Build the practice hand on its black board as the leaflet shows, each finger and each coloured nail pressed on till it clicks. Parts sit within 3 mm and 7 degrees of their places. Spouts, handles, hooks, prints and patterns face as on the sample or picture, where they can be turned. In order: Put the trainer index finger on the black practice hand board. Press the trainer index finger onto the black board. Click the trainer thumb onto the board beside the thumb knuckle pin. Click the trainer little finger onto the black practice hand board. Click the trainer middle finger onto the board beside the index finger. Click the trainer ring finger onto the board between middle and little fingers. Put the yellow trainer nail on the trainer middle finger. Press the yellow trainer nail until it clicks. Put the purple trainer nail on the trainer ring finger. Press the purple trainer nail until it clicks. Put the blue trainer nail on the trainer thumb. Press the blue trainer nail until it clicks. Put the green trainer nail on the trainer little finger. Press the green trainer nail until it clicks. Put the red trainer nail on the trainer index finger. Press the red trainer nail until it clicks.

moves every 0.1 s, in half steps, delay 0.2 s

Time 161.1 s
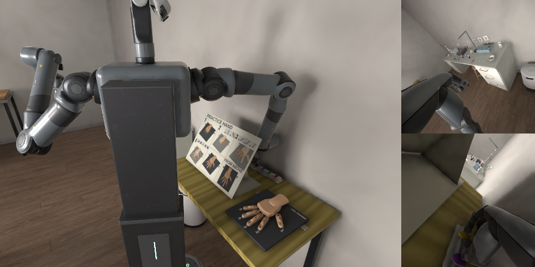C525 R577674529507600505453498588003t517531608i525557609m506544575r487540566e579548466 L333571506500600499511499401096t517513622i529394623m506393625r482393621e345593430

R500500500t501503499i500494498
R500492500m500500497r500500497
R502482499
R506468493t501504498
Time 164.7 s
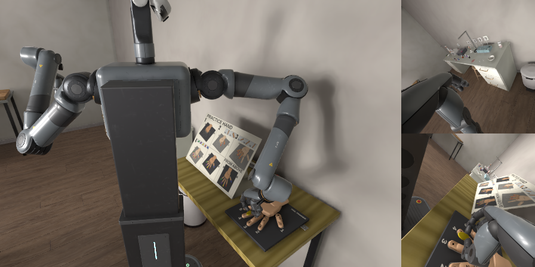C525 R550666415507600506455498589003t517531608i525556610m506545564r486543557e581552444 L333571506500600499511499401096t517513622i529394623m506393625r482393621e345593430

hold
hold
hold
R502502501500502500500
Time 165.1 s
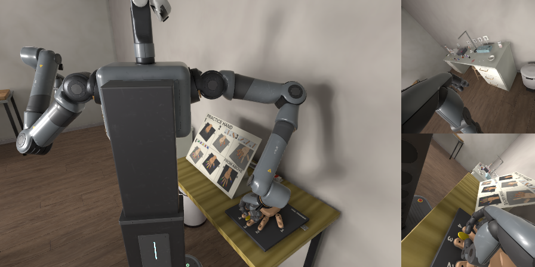C525 R550668414507600505455498590003t517531608i525556610m506545564r486543557e580553444 L333571506500600499511499401096t517513622i529394623m506393625r482393621e345593430

R502506501
R502508501
R502510501
R502512501
R502512499
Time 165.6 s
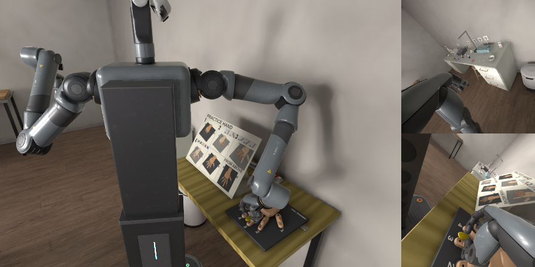C525 R550670414507600505456498590003t517531608i525556610m506545564r486543557e580555444 L333571506500600499511499401096t517513622i529394623m506393625r482393621e345593430

R502510499
R500510500
R500508500
R500508500
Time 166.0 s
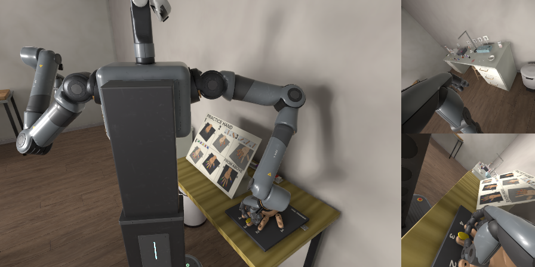C525 R550672414507600505456498590003t517531608i525556610m506545564r486543557e580557444 L333571506500600499511499401096t517513622i529394623m506393625r482393621e345593430

R500508500
R500506500
R500506500
R500506500
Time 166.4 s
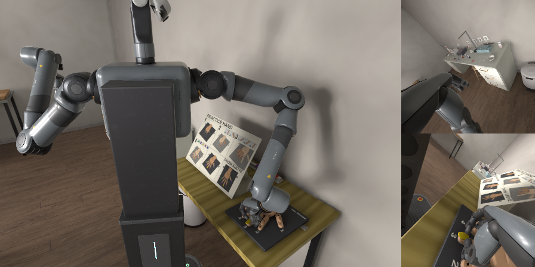C525 R550674414507600505456498590003t517531608i525556610m506545564r486543557e580558443 L333571506500600499511499401096t517513622i529394623m506393625r482393621e345593430

hold
hold
R502500501t502508497i500493496
R502496501t500501500i500499500
R500494500t500499500i500501500
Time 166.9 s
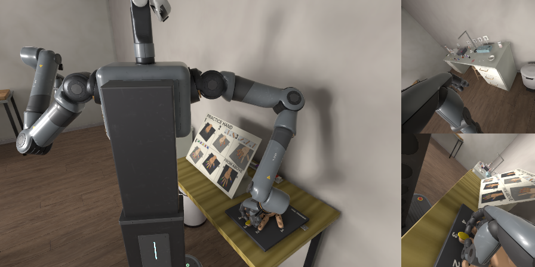C525 R550675414507600505456498590003t517531608i525556610m506545564r486543557e579558443 L333571506500600499511499401096t517513622i529394623m506393625r482393621e345593430

R500494500t500498500i500502500
Rt500497500i500503500
R500498500t500494500i501508499m500499504r500499503
Ri501509499m500500506r500498506
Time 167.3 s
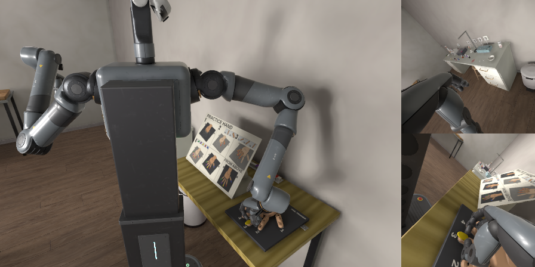C525 R550674414507600505456498590004t517530608i525557610m506545564r486543557e580557443 L333571506500600499511499401096t517513622i529394623m506393625r482393621e345593430

Rt501498499m500500506r500497507
Ri500503500m500500506r500498506
R500496500m500499505r500499504
R499490502502500501500r500500503
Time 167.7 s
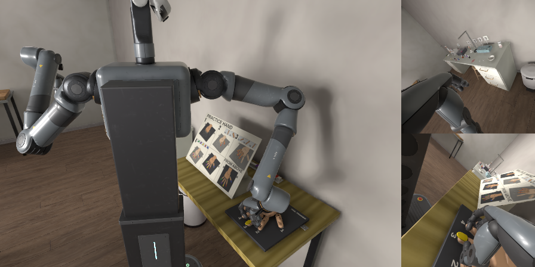C525 R550673414507600505456498590013t517526608i526566609m506544570r487540563e580557443 L333571506500600499511499401096t517513622i529394623m506393625r482393621e345593430

R496490507506500508500m500500502
R492494512512500518500
R490500514513500520500
R490504514512498516500
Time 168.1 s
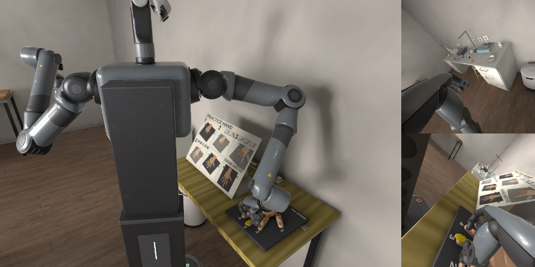C525 R550672416503600508456494590012t518526607i526566609m506544574r487540566e580557443 L333571506500600499511499401096t517513622i529394623m506393625r482393621e345593430

R493506509507498510500
R499506504503500503500
R499506502
R500506500
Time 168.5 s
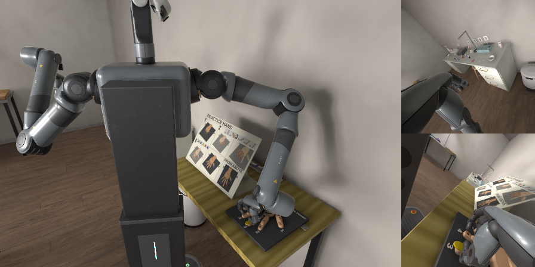C525 R548673418492599515457483589012t518526607i526566609m506544575r487540567e579560442 L333571506500600499511499401096t517513622i529394623m506393625r482393621e345593430

R500508500
R500508500
R500510500
R500514500t499499502
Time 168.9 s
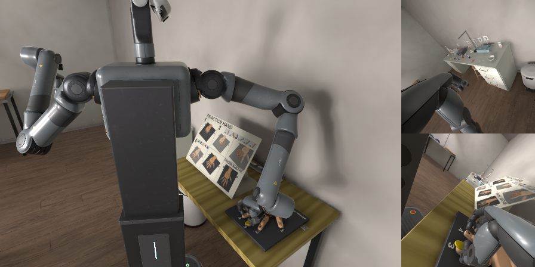C525 R548674418493599515457483589012t518527606i526566609m506544575r487540567e579561442 L333571506500600499511499401096t517513622i529394623m506393625r482393621e345593430

R499516502
R499520504
R501524504t500496504
R500526506t500494506
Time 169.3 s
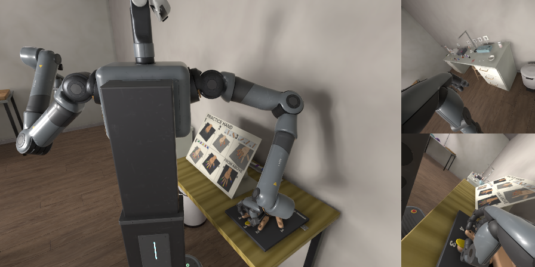C525 R548674417493599515457484589009t517530604i526566609m506544575r487540567e579562441 L333571506500600499511499401096t517513622i529394623m506393625r482393621e345593430

Rt500492507
Rt500491508
Rt500489509
R498524508505500504500t500488509
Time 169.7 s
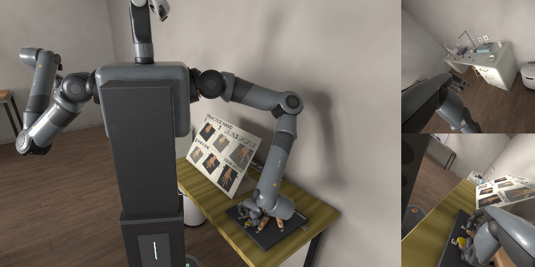C525 R548675417494599514457485589007t517532603i526566609m506544575r487540567e578562441 L333572506501600499511499401096t517513622i529394623m506393625r482393621e345593430

R498524508t501487509
Rt501486510
R498524508t501485510
R498516508t501485510e495520505
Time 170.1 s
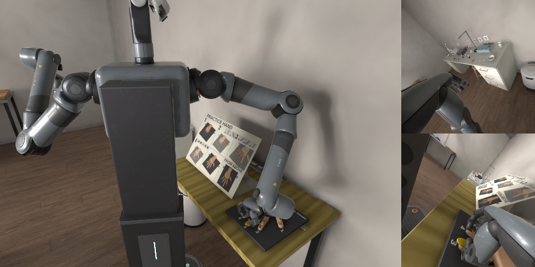C525 R548675417493599514457485589008t517531604i526566609m506544575r487540567e579562441 L332572506501600499511499401096t517513622i529394623m506393625r482393621e345593430

R498506508t501484509
R498490506
R501474502
R512460503t500492502
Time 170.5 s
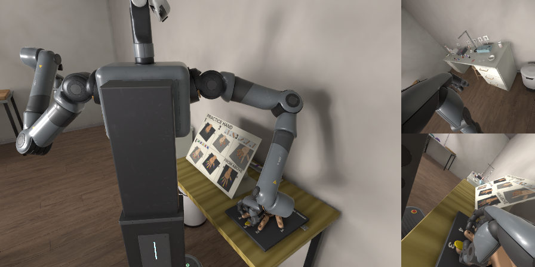C525 R547673419493599514457484589016t518523611i526566609m506544575r487540567e579560443 L333572506500600499511499401096t517513622i529394623m506393625r482393621e345593430

R521452512t499505497
R534448526t499510495
R547444538501500498500t499510495
R557450554
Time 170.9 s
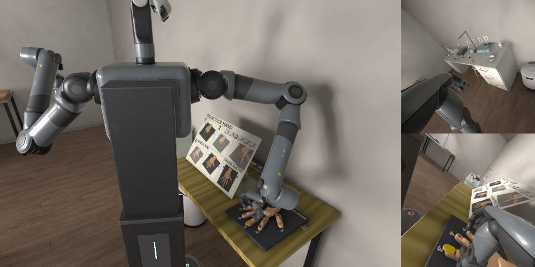C525 R552663421493599516457483589019t518520611i526566609m506544575r487540567e581550445 L333571506500600499511499401096t517513622i529394623m506393625r482393621e345593430

R562460566499500498500
R564472574499500498500t500501499
R564482581499500496500
R561492586499500496500
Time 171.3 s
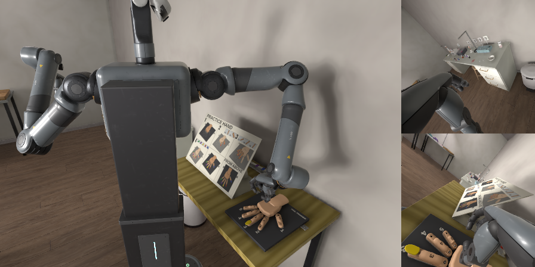C525 R565654435495599514457485589013t517526608i526566609m506544575r487540567e580533450 L333571506500600499511499401096t517513622i529394623m506393625r482393621e345593430

R556498589499500496500
R553502592500500494500
R550504593498500493500
R546506594498500493500
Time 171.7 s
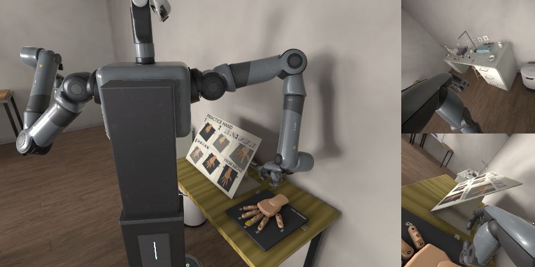C525 R578652454498599513456487589012t517526607i526566609m506544575r487540567e579525452 L333571506500600499511499401096t517513622i529394623m506393625r482393621e345593430

R541508597498500493500
R535508597498500493500
R532508601498500493500
R525510603498500493500
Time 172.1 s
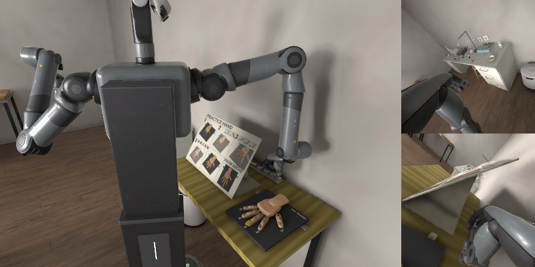C525 R587654475503599511455491589013t517526607i526566609m506544575r487540567e578523454 L333571506500600499511499401096t517513622i529394623m506393625r482393621e345593430

R519510603500498494500
R510514603500498494500
R500518602498500493500
R490524595497500495500
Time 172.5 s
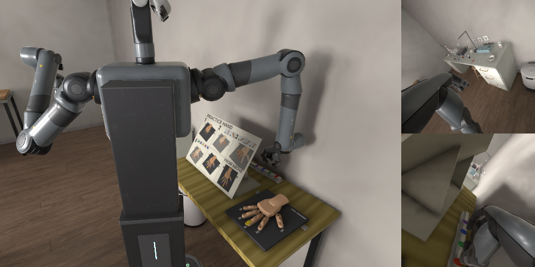C525 R592656498507599510454494589013t517526607i526566609m506544575r487540567e579526456 L333571506500600499511499401096t517513622i529394623m506393625r482393621e345593430

R482530584499498496500
R477536566
R476536547e501538527
R482528528501500498500e499524518
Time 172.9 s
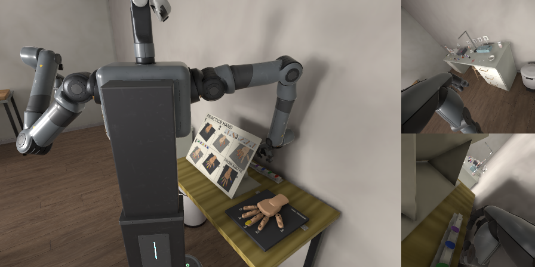C525 R588663516510599509454497589013t517526607i526566609m506544575r487540567e579535460 L333571506500600499511499401096t517513622i529394623m506393625r482393621e345593430

R487518515e499516510
R493510504
hold
hold
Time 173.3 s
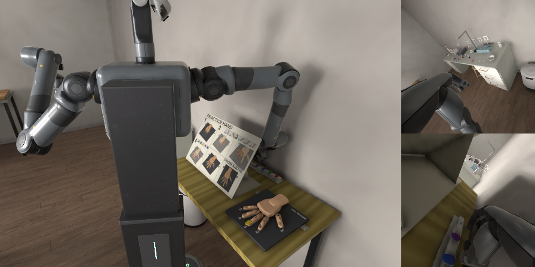C525 R585667520511599509454497589013t517526607i526566609m506544575r487540567e579539463 L333571506500600499511499401096t517513622i529394623m506393625r482393621e345593429

hold
R501502498
R499506498
R497510497
R496510499
R496510499500498500500
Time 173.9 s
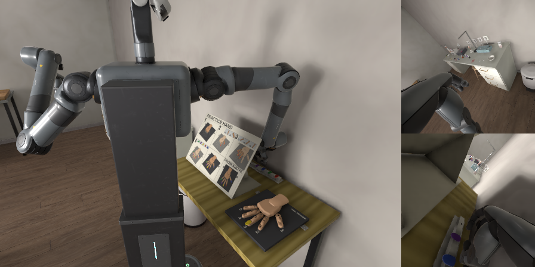C525 R585668520511599509454497589013t517526607i526566609m506544575r487540567e579540464 L333571506500600499511499401096t517513622i529394623m506393625r482393621e345593429

R499512498
R499512498
R498510499
R498510499
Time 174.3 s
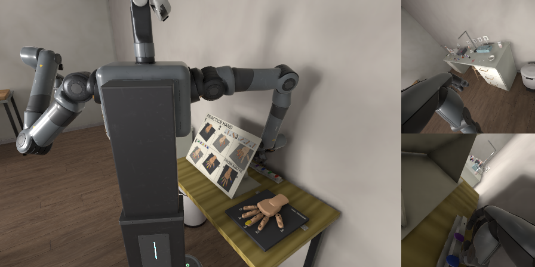C525 R585671520511599509453497588013t517526607i526566609m506544575r487540567e579542464 L333571506500600499511499401096t517513622i529394623m506393625r482393621e345593429

R501510498
R501508498
R500508500
R500510500
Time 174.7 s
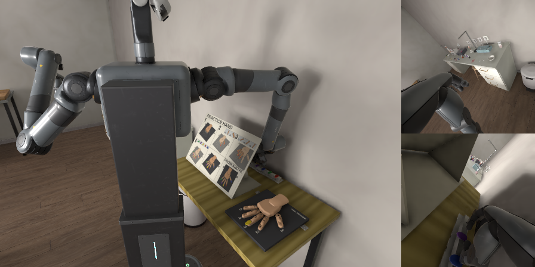C525 R584673520511599509453497588013t517526607i526566609m506544575r487540567e579544464 L333571506500600499511499401096t517513622i529394623m506393625r482393621e345593429

R500510500
R500508500
R500508500
R500500500i500501500
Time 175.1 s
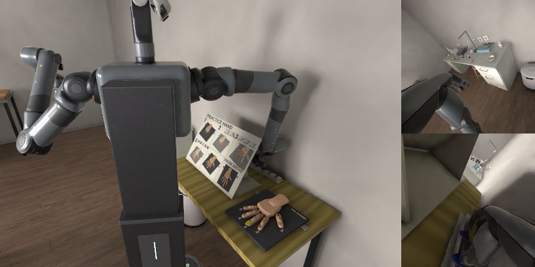C525 R584675520511599509453497588012t517526607i526566609m506544575r487540567e579546465 L333571506500600499511499401096t517513622i529394623m506393625r482393621e345593429

Ri500501501
R502500501
hold
hold
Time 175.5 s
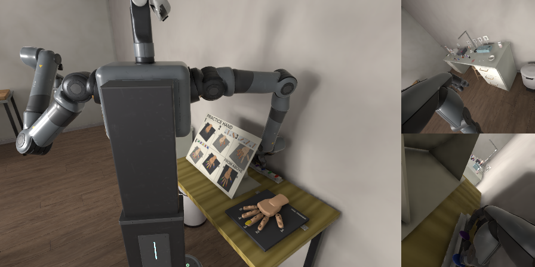C525 R584675520511599509453497588013t517526607i526566609m506544575r487540567e579545465 L333571506500600499511499401096t517513622i529394623m506393625r482393621e345593429

hold
Rt500505500i499495500
hold
Ri499495500
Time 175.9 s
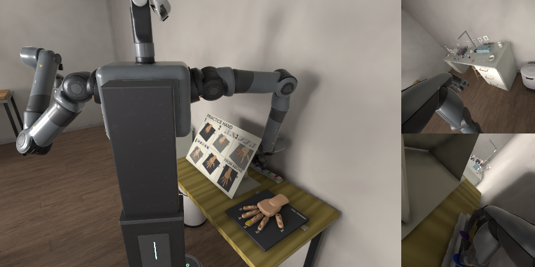C525 R584674520511599509453497588013t517526607i526566609m506544575r487540567e579545465 L333571506500600499511499401096t517513622i529394623m506393625r482393621e345593429

Ri499495500
Ri499495500
Rt500501500i499495500
Rt500502500i499495500
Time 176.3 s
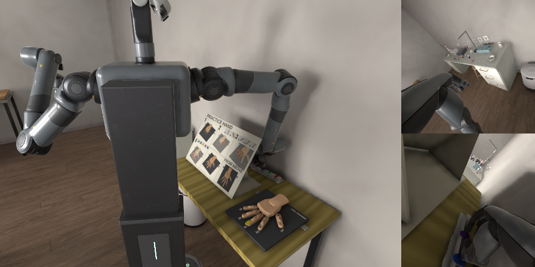C525 R584675520511599509453497588004t517531607i525560609m506544575r487540567e579545465 L333571506500600499511499401096t517513622i529394623m506393625r482393621e345593429

Rt501501499i500498499
Rt501503498i500498498m500500498r500500498
Rt501505498i500496497m500500497
R500496500r500500497
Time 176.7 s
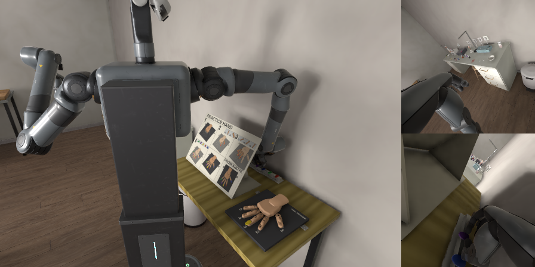C525 R584674520511599509453497588003t517531607i525556609m506544575r487540567e579545465 L333571506500600499511499401096t517513622i529394623m506393625r482393621e345593429

R500486500i500495498m500500498r500501498
R504476499t501506498i500494498m500500498r500501498
R508468494m500500498r500501498
R519458483t501508497i499493497m500500498
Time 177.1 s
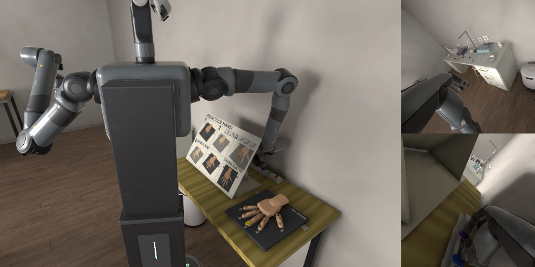C525 R584672520511599509453497588003t517531607i525557609m506544571r487541563e579543464 L333571506500600499511499401096t517513622i529394623m506393625r482393621e345593429

R531448471
R539438459500502500500t501509497i499492496m500500498r500500498
R541432445500504500500t502510496i499491495
R536432433
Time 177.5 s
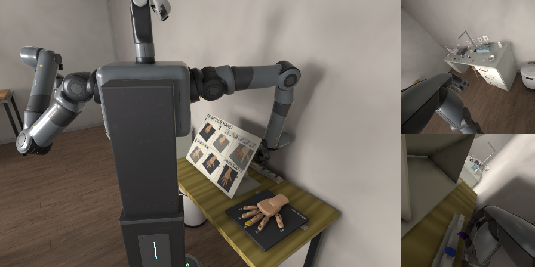C525 R590662515511599509453497588003t517531608i525556610m506544569r487541562e579532460 L333571506500600499511499401096t517513622i529394623m506393625r482393621e345593429

R526434422499504502500t502511495i499490494m500500499r500500499
R514442413499504502500
R503452407500504500500t502512494i499489493m500500498r500501499
R492462402500506500500
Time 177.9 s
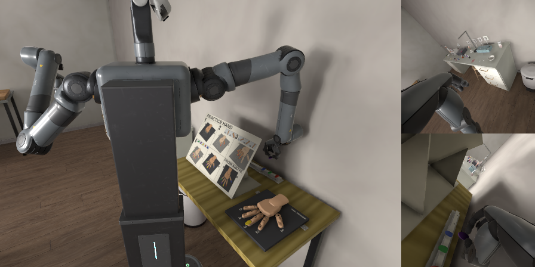C525 R597648500511599509456497590002t517531608i525556610m506544568r487541560e576518454 L333571506500600499511499401096t517513622i529394623m506393625r482393621e345593429

R483468399500506500500t503514494i499488493r500501498
R475476399500506500500
R466482401499506502500t503515493i499487492m500501498
R461486404499508502500i499486491r500500499
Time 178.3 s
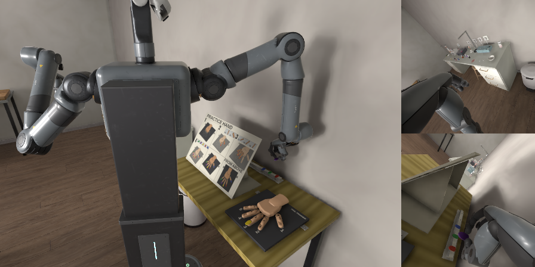C525 R594640478512599509459497591002t517532608i525556610m506544566r487542558e572509451 L333571506500600499511499401096t517513622i529394623m506393625r482393621e345593429

R456488404498508499500e493488490
R452494405498508499500
R450498407499508502500
R445504409499508502500
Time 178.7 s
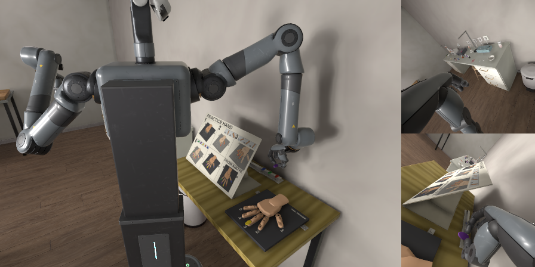C525 R585637457513599507465498594003t517532608i525556610m506545564r486542557e571506449 L333571506500600499511499401096t517513622i529394623m506393625r482393621e345593430

R440510412500508500500
R438520420498510499500
R438532432498510499500
R435546444499508502500
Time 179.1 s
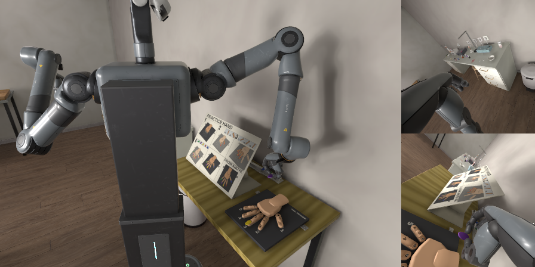C525 R573638437513599507471497596003t517532608i525556610m506545564r486542557e575514450 L333571506500600499511499401096t517513622i529394623m506393625r482393621e345593430

R435558459499506502500e527596493
R437570472498506499500e519602491
R439578481498508499500e512606489
R448574493
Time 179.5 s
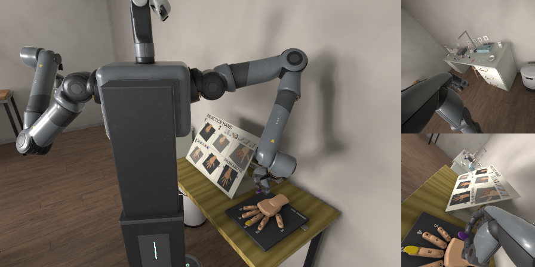C525 R559649426513599506477497597003t517532608i525556610m506545564r486542557e581535449 L333571506500600499511499401096t517513622i529394623m506393625r482393621e345593430

R459562497498502499500
R471548500498502499500
R479532500
R489518501
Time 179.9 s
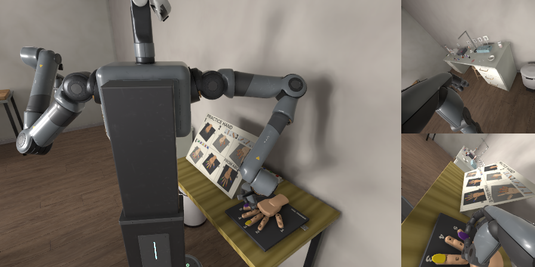C525 R549664424513599505480498598003t517532608i525556610m506545564r486542557e581552447 L333571506500600499511499401096t517513622i529394623m506393625r482393621e345593430

R496508501
hold
hold
R502502501
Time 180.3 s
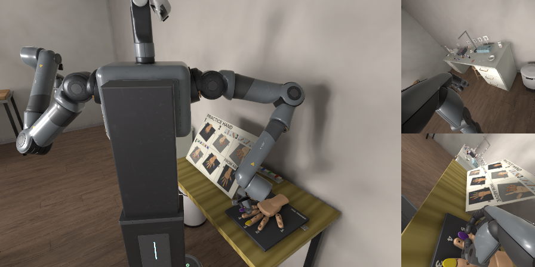C525 R546668424513599505480498598003t517532608i525556610m506545564r486542557e580555447 L333571506500600499511499401096t517513622i529394623m506393625r482393621e345593430

R504506501
R506508502
R506512502
R504514501
R502514501
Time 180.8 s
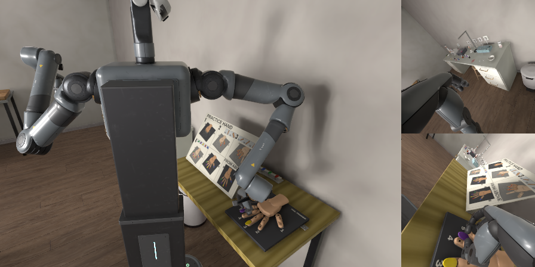C525 R547669424513599505480498598003t517532608i525556610m506545564r486542557e580556447 L333571506500600499511499401096t517513622i529394623m506393625r482393621e345593429

R500510500
R500508500
R500508500
R500508500
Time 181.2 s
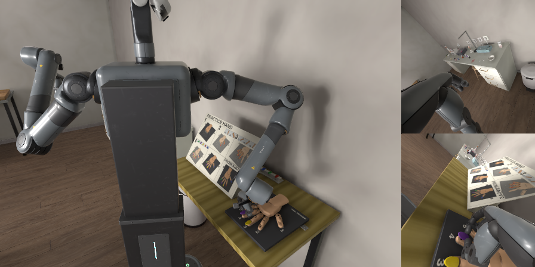C525 R548672425513599505480498598003t517532608i525556610m506545564r486542557e580558447 L333571506500600499511499401096t517513622i529394623m506393625r482393621e345593430

R500508500
R500508500
R500508500
R500510500
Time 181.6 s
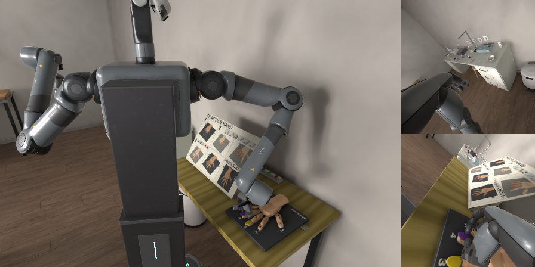C525 R548673425513599505480498598003t517532608i525556610m506545564r486542557e579559447 L333571506500600499511499401096t517513622i529394623m506393625r482393621e345593429

hold
hold
Rt504517491i499488493m500500499r500501499
hold
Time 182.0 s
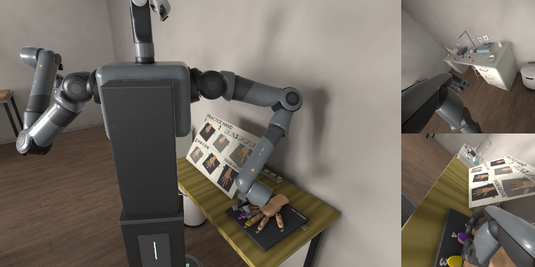C525 R547674425513599505480498598003t516531609i525555608m506545564r486542557e579559447 L333571506500600499511499401096t517513622i529394623m506393625r482393621e345593429

Rt503513494i499491495
R500500500t501504498i500497498m500500501r500499500
R500498500t500499500i500500499m500500501r500499501
R502496501t500498500i500501500
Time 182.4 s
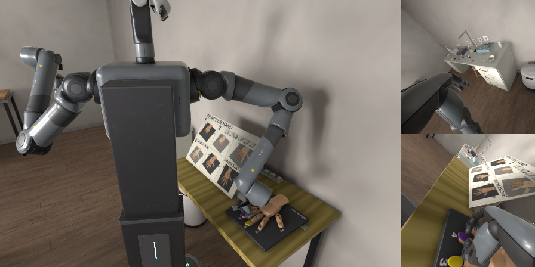C525 R547674425513599505480498598003t516531609i525555609m506545563r486543556e579559447 L333571506500600499511499401096t517513622i529394623m506393625r482393621e345593429

R502492501t500497500i500502500
R500494500t500496500i500505500m500500501r500500501
Rt500494500i501510500m500499505r500499505
Rt501498499m500499507r500498506
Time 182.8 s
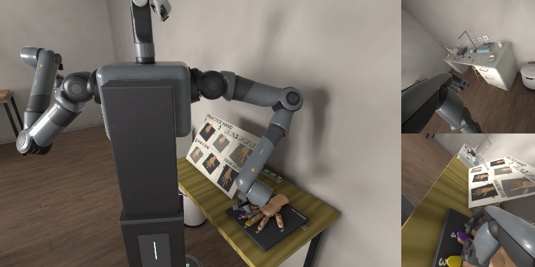C525 R548673425513599505480498598006t516529609i525556609m506545564r487542557e579558447 L333571506500600499511499401096t517513622i529394623m506393625r482393621e345593430

Rm500499507r500498507
Rm500500506r500499505
R500496500
R499492502501500502500
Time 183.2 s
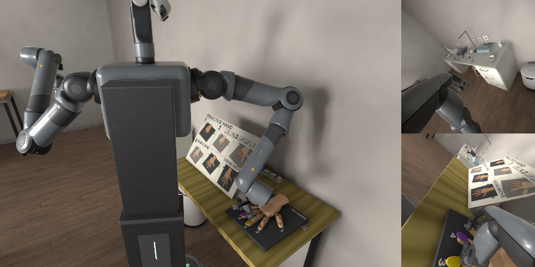C525 R548673425513599505480498598013t517526608i526566609m506544572r487540564e579558447 L333571506500600499511499401096t517513622i529394623m506393625r482393621e345593430

R498492508507500510500m500500501r500500501
R496494513515498519500
R495498517517498521500
R493504517515498521500
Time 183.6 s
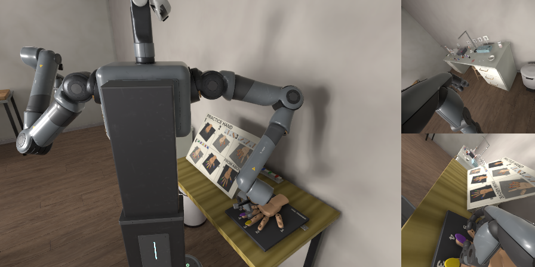C525 R547672426508599509480493598013t517526608i526566609m506544574r487540566e580558446 L333571506500600499511499401096t517513622i529394623m506393625r482393621e345593430

R495508509509500513500
R499508502
R500506500
R500506500
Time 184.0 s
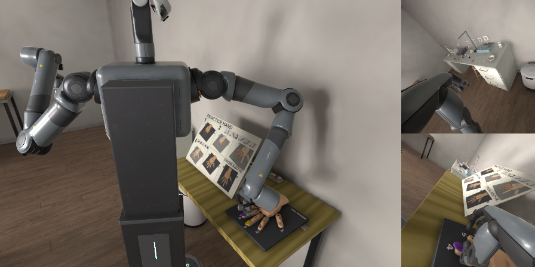C525 R546673429496598517481482597012t517526608i526566609m506544575r487540567e579560445 L333571506500600499511499401096t517513622i529394623m506393625r482393621e345593430

R500508500
R500508500
R499512502t500500501e496514505
R501514502
